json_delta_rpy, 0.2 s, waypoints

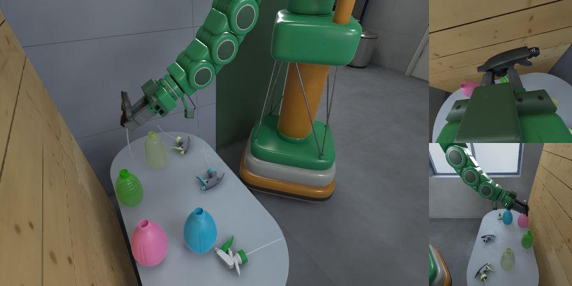R 464 677 295, 64 58 -49, 67 -74 0, 31. Camera 113 1118 619, 22 -77 -60, -96 -27 0

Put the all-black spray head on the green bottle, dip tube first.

{"arm": {"position": {"x": 4.3, "y": 9.8, "z": -9.6}, "rotation": {"roll": 4.5, "pitch": -5.0, "yaw": -0.2}, "grip": 0.00}}
